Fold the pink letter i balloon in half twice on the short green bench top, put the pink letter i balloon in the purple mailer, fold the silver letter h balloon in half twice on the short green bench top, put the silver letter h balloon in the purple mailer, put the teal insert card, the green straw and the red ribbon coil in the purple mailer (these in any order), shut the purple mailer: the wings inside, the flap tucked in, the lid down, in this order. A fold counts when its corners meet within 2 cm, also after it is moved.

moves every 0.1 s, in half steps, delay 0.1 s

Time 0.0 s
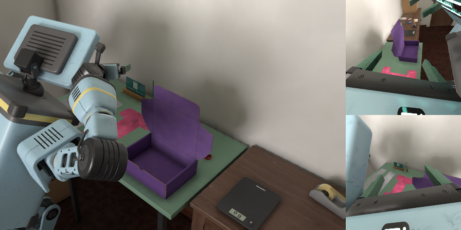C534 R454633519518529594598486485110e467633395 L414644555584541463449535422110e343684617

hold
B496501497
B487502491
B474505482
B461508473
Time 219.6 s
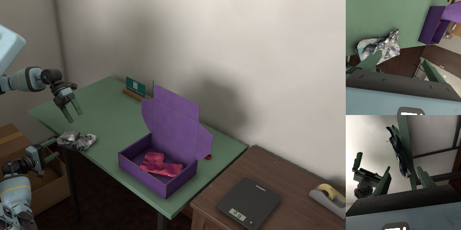C534 R384746538561503579498600497070e383743425 L406717552557564449549423458110e299703588

L530498468476502472500
L529498470476502472500
L528500472478502473500
L524506472477504475500
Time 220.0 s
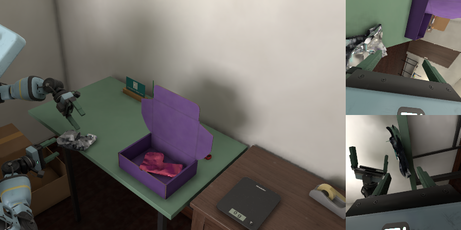C534 R384746538561503579498600497070e383743425 L413717544568538437528407475110e300713582

L521514477479502475500
L515534485484500483500
L507548490491500491500
L503550495496500495500
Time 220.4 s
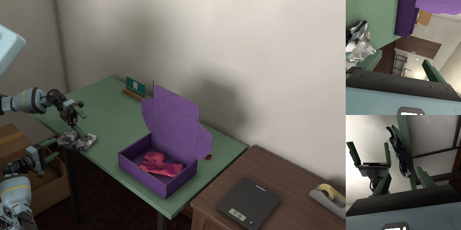C534 R384746538561503579498600497070e383743425 L417723541571520433515402486110e300723574

L501542498
L500528500498500499500
L500516500
L501506498500504500500
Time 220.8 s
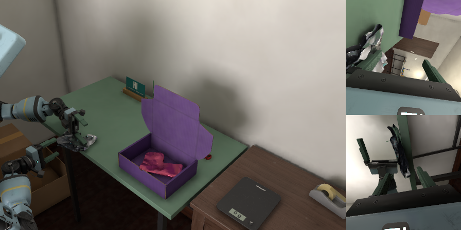C534 R384746538561503579498600497070e383743425 L417730541571518432514402488110e300726571

L502502496500510500500
L504500493500518500500
L505500491500520500500
L504500493500518500500
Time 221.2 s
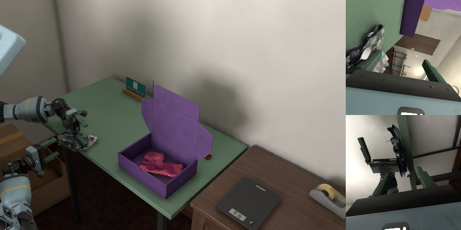C534 R384746538561503579498600497070e383743425 L417730540565518426512402486110e305726571

L503500495502512501500
L501492498504506505500
L502484501511500510500
L501470503517496515500
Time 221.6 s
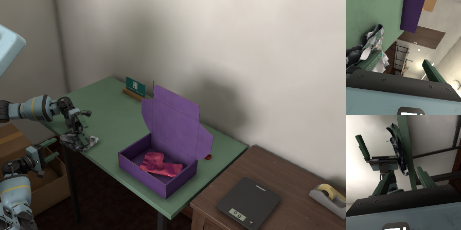C534 R384746538561503579498600497070e383743425 L418729539558522422514402483110e308723573

L497464505522492523500
L489466512524492524500
L481472519526492525500
L472482528526492525500
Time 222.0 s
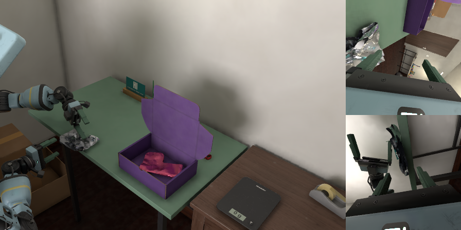C534 R384746538561503579498600497070e383743425 L415721541557547432533412466110e308711582

L465490533526492525500
L461494536526492525500
L460494538525494526500
L459494540525494526500
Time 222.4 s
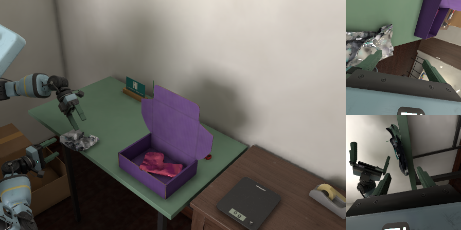C534 R384746538561503579498600497070e383743425 L407719549549569447551428453110e305701588

L457494539526492525500
L456494540526492525500
L456494540525494526500
L457494539525494526500
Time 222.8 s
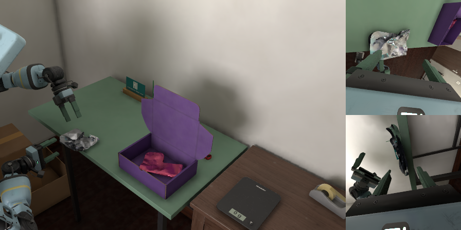C534 R384746538561503579498600497070e383743425 L398718558537586465566449444110e304693591

L460492538524492524500
L468494531519494519500
L476496519513496514500
L488498510
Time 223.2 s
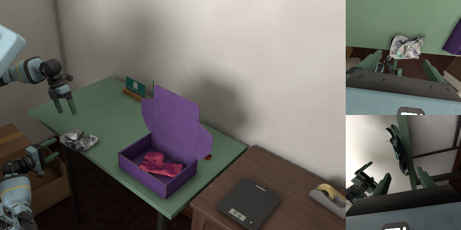C534 R384746538561503579498600497070e383743425 L390717565525595480574468441110e304689593

hold
hold
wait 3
L501502498
hold
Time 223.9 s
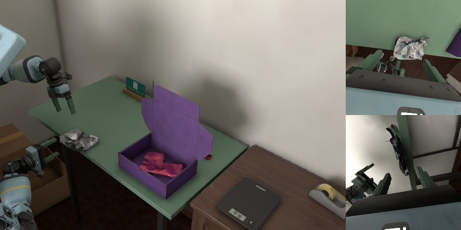C534 R384746538561503579498600497070e383743425 L390717565525595480575469441110e304688593

hold
hold
R509502509500502500500e506494510
R521504520500504500500
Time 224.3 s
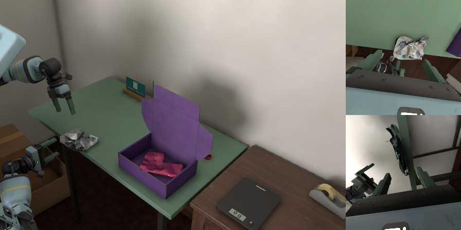C534 R385746538561503579498600497070e384742425 L390717565525595480575469441110e304689593

R530506529500504500500
R534506534500504500500
R533502533
R525500529
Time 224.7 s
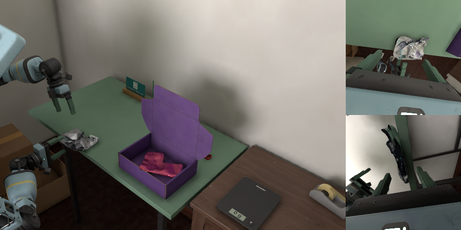C534 R392747546564503577498600498070e384740431 L390717565525595480575469441110e304689593

R517500520
R511500513
hold
R502500501
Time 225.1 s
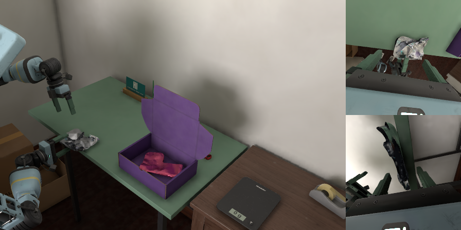C534 R394747548563503577498600498070e385739434 L390717565525595480575468441110e304689593

R500500500500500500497
hold
hold
R500500500500500500497
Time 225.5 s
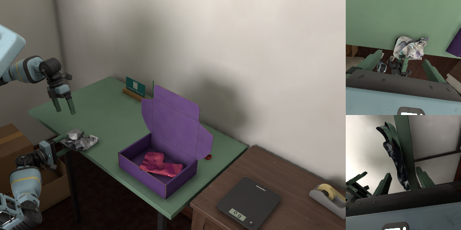C534 R394747548563503577498600498067e385739434 L390717565525595480575468441110e304689593

hold
R500500500500500500497
hold
R500500500500500500497
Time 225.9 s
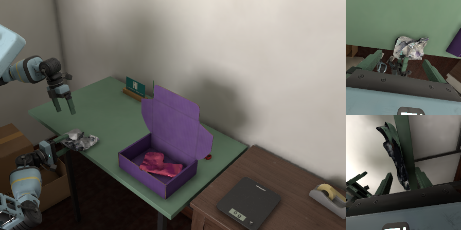C534 R394747548563503577498600498061e385739434 L390717565525595480575468441110e304688593

hold
R500500500500500500497
hold
R500500500500500500497
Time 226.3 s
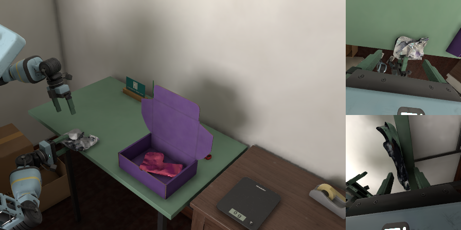C534 R394747548563503577498600498055e385739434 L390717565525595480575468441110e304688593

hold
R500500500500500500497
hold
R500500500500500500497
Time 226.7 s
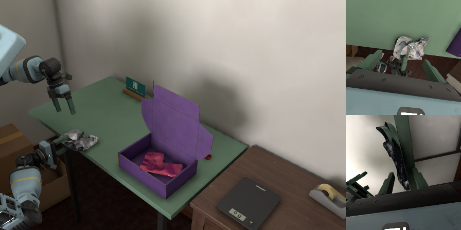C534 R394747548563503577498600498049e385739434 L390717565525595480575468441110e304688593

hold
R500500500500500500497
hold
R500500500500500500497
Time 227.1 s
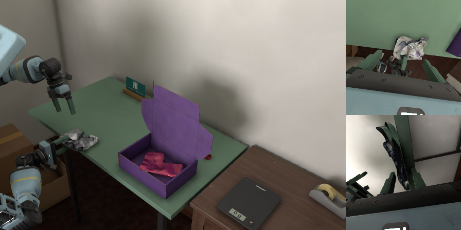C534 R394747548563503577498600498040e385739434 L390717565525595480575468441110e304688593

hold
R500500500500500500497
hold
R500500500500500500497
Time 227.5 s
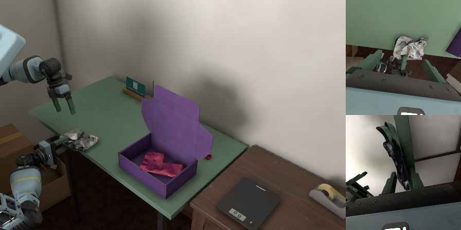C534 R394747548563503577498600498037e385739434 L390717565525595480575468441110e304688593

hold
R500500500500500500497
hold
R500500500500500500497
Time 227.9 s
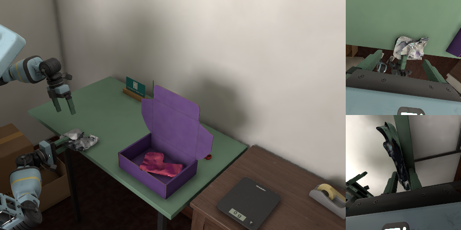C534 R394747548563503577498600498031e385739434 L390717565525595480575468441110e304689593

hold
R500500500500500500497
hold
R500500500500500500497
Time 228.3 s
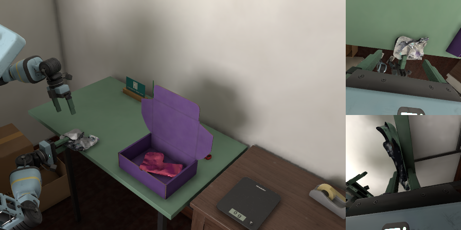C534 R394747548563503577498600498025e385739434 L390717565525595480575468441110e304688593

hold
R500500500500500500497
hold
R500500500500500500497
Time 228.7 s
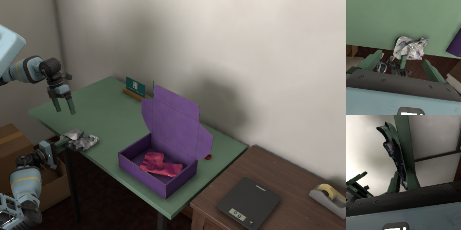C534 R394747548563503577498600498019e385739434 L390717565525595480575468441110e304688593

hold
R500500500500500500497
hold
R500500500500500500497
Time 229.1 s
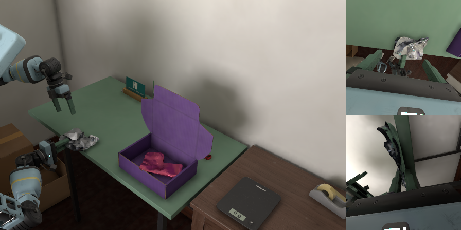C534 R394747548563503577498600498013e385739434 L390717565525595480575468441110e304688593

hold
R500500500500500500497
hold
R500500500500500500497
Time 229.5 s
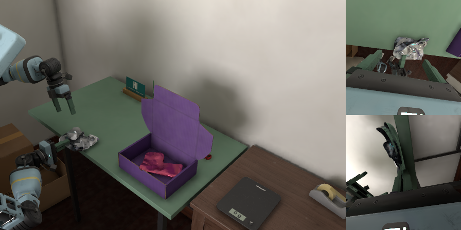C534 R394747548563503577498600498002e385739434 L390717565525595480575468441110e304688593

hold
hold
R500500500500500500507
hold
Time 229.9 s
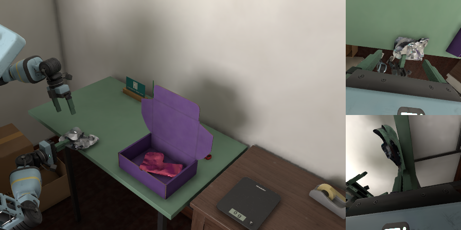C534 R394747548563503577498600498002e385739434 L390717565525595480575468441110e304688593

hold
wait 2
R497480496497500501500 L497500505503508499497
R497456494496502503500e511496501 L494498511506516497500
R498430490495502504500e517492502 L491498518507522495500
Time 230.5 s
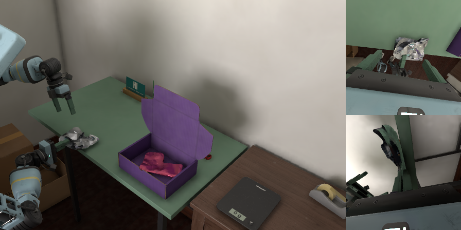C534 R394744548564504577497600496002e386739433 L390717566524595481572469438107e303688593

R503410486495502504500e520490501 L488498523508528493497
R525408474495502504500e531488493 L486498527509532491500
R548420464495502504500 L486498527509534491497
R567430458494502503500 L487500525509534491500
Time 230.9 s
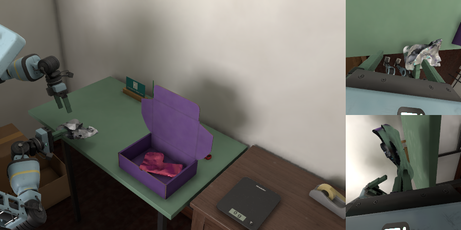C534 R399724542564510576493599492002e393736432 L387716572526595481552470420101e299687593

R574440453493502505500 L487500525509532491497
R580442451495502506500 L486498527511532492500
R580446451495502504500e559470465 L486498527511534492497
R583450453494504503500e560466463 L489498526509534491500
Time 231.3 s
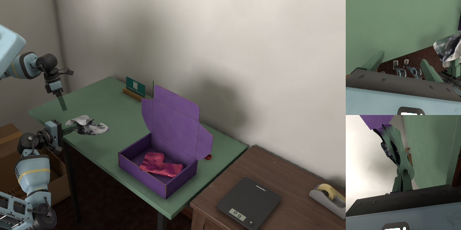C534 R416711532564516575489599488002e405731424 L384716577527594482528474407095e294685594

R588458453493502505500e556464462 L489498526509534491497
R591466455491502509500e556462457 L486498527509534491500
R595476457487502511500 L484498526511532492497
R598486459484500514500 L487498525511532492500
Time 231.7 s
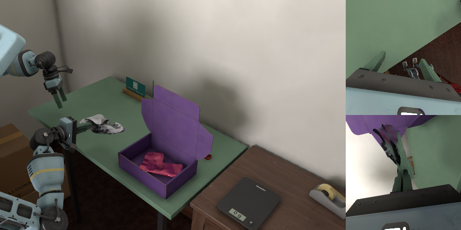C534 R433704523564524573484597482002e417723415 L381716583529594481505479402089e290684594

R600496460481500515500 L487500525509534491497
R604500462484500514500 L487498525509534491500
R603502463484500514500 L486498527511534492497
R602504461484500514500 L486498527511534492500
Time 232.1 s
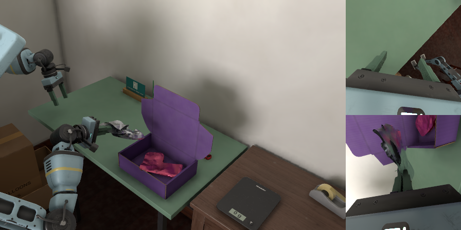C534 R455703514561539569474592470002e426712406 L379715588530593481479487403083e286682594

R602504461483500516500 L487498525509534491497
R599502461483498516500 L487498525509532491500
R594500463485500512500 L487500525508530493497
R574502471488500510500 L491500518507524495500
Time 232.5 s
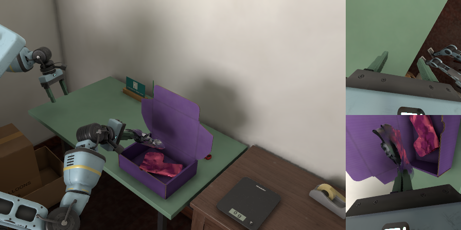C534 R479703504555556563464583458002e432702401 L375715594531593479452497412077e283681594

R550502481492500507500 L494498512505518496497
R526500489495500504500 L496498507504510497500
L498500504503502499497
L499500502500500500500
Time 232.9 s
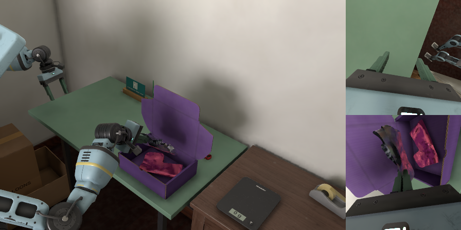C534 R486703501552560561461580455002e433699401 L374715596531593479444500417071e282681594

L500500500500500500497
hold
L500500500500500500497
hold
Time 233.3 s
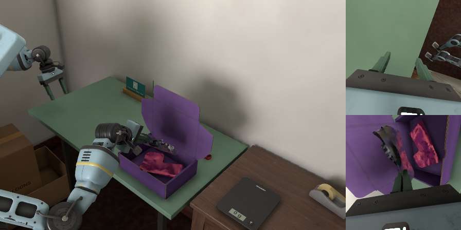C534 R486703501552560561461580455002e433699401 L374715596531593479444500417065e282681594

L500500500500500500497
hold
L500500500500500500497
hold
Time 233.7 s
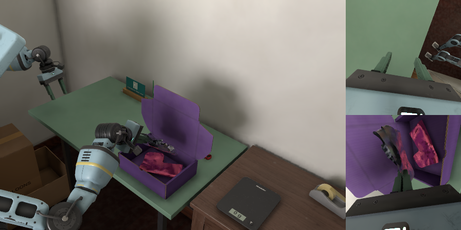C534 R486703502552560561461580455002e433699401 L374715596531593479444500417059e282681594

L500500500500500500497
hold
L500500500500500500497
hold
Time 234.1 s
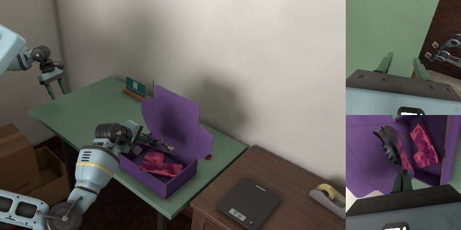C534 R486703502552560561461580455002e433699401 L374715596531593479444500417053e282681594

L500500500500500500497
hold
L500500500500500500497
hold
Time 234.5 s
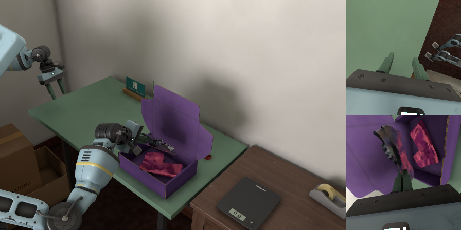C534 R486703502552560561461580455002e433699401 L374715596531593479444500417047e282681594

L500500500500500500497
hold
L500500500500500500497
hold
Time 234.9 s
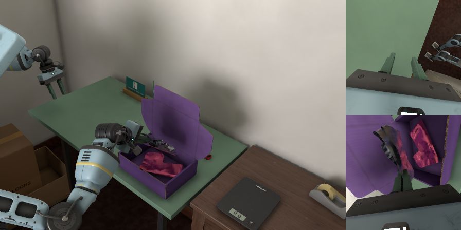C534 R486703502552560561461580455002e433699401 L374715596531593479444500417041e282681594

L500500500500500500497
hold
L500500500500500500497
hold
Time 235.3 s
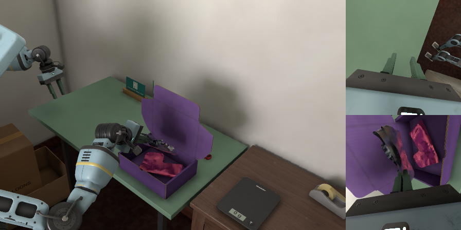C534 R486703502552560561461580455002e433699401 L374715596531593479444500417035e282681594

L500500500500500500497
hold
L500500500500500500497
hold
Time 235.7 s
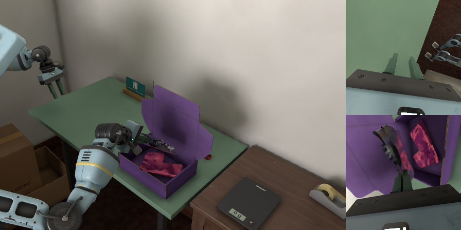C534 R486703502552560561461580455002e433699401 L374715596531593479444500417029e282681594

L500500500500500500497
hold
R501506503 L500500500500500500497
R509520509
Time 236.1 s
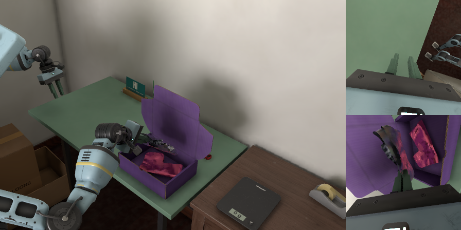C534 R486703502552560561461580455002e433699402 L374715596531593479444500417023e282681594

R519538516498502499500 L500500500500500500497
R526560523
R526574525500502500500
R517570515
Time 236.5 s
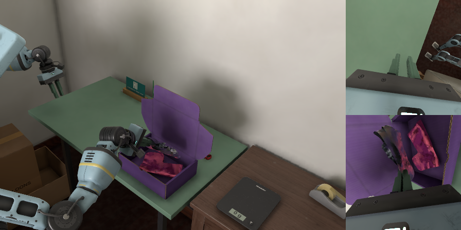C534 R491714505553561560460580454002e431703406 L374715596531593479444500417020e282681594

R506556505
R502540501
R500528500
R500512500
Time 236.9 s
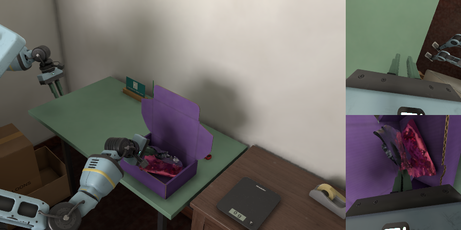C534 R492725507553560560460580455002e429706407 L374715596531593479444500417020e282681594

hold
hold
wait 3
R500500500500500500528
hold
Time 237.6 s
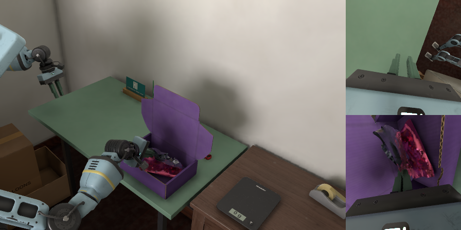C534 R492726507553560560460580455009e429707407 L374715596531593479444500417020e282681594

hold
hold
hold
hold
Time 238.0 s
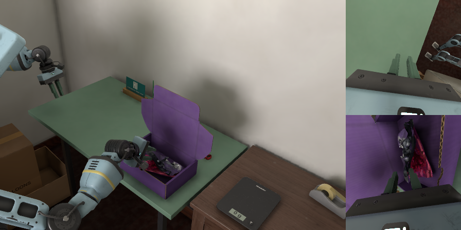C534 R492726507553560560460580455030e429707407 L374715596531593479444500417020e282681594

hold
R496496495
R489488490500500500503
R483478480
R476470472500500500506
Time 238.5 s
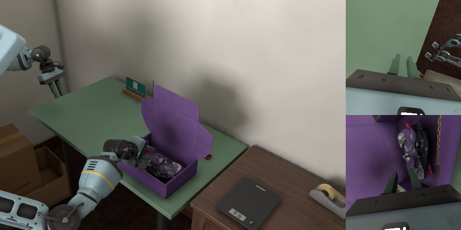C534 R489722504553560560460580455037e429707404 L374715596531593479444500417020e282681594

R475456469499500502500
R475440471499500502505
R474426473499500502500
R474420468497500501504
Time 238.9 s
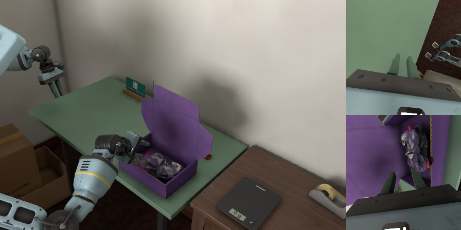C534 R484711498553561559459579454042e431703397 L374715596532593479444500417020e282681594

R465436455497500501500
R451464438498500504505
R443488427
R442500425499500502504
